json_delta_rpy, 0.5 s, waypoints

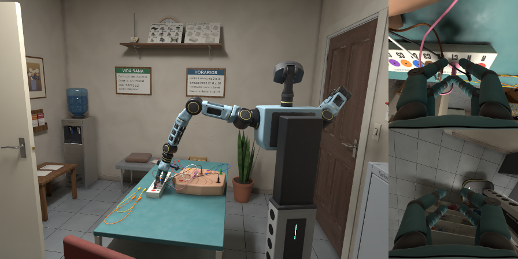R 372 -320 191, -2 -10 -99, -100 0 2, 24, tips 18 -20 131, 19 20 131, -19 20 131, -19 -20 131. L 240 690 82, 13 27 -95, -97 24 -6, 18, tips 19 17 131, 19 -17 131, -19 -6 129, -19 5 129. Base. Camera -1241 672 693, 97 -12 -19, -12 -99 2

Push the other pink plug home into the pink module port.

{"right": {"position": {"x": -0.1, "y": -0.7, "z": -0.2}, "index": {"index_x": 0.0, "index_y": -0.2, "index_z": -0.3}, "middle": {"middle_x": 0.0, "middle_y": 0.3, "middle_z": -0.2}, "ring": {"ring_x": 0.0, "ring_y": 0.1, "ring_z": 0.1}}, "left": {"position": {"x": -0.4, "y": 2.3, "z": -10.3}, "thumb": {"thumb_x": 0.0, "thumb_y": -0.1, "thumb_z": 0.0}, "index": {"index_x": 0.0, "index_y": 0.4, "index_z": 0.0}, "middle": {"middle_x": 0.0, "middle_y": 3.2, "middle_z": -1.2}, "ring": {"ring_x": 0.0, "ring_y": -4.3, "ring_z": -2.3}}, "base": {"forward": 0.1, "left": 0.0, "turn_left": 0.0}}
